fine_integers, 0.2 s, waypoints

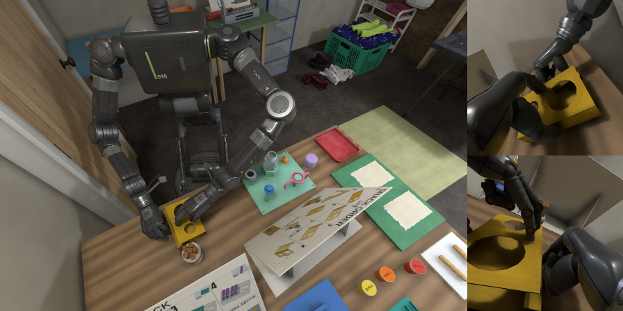R 568 -55 15, 32 35 -88, 85 29 43, 0, tips 21 44 80, 17 48 125, 6 43 75, -10 40 67, -22 38 60. L 521 25 46, 23 -36 -90, -49 76 -43, 75, tips 16 -5 124, 21 -95 126, 4 -95 126, -10 -38 59, -21 -38 54. Base. Camera 811 208 830, -58 0 -81, 6 100 -4
56769,-5547,1474,16678,24669,7496,0,2115,4415,8017,1724,4782,12451,570,4312,7455,-1026,4012,6651,-2230,3847,5983,52082,2459,4570,-8259,28339,-6402,7502,1571,-471,12431,2071,-9470,12557,413,-9477,12567,-957,-3798,5864,-2071,-3836,5398,0,0,0

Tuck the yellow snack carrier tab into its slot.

56752,-5492,1465,16680,24671,7501,0,2115,4384,8045,1729,4738,12473,569,4360,7522,-1032,4034,6660,-2226,3848,5975,52341,2061,4553,-8248,28331,-6419,7217,1471,-671,12431,2066,-9477,12553,438,-9494,12517,-980,-3759,5805,-1934,-3820,5368,0,2,1
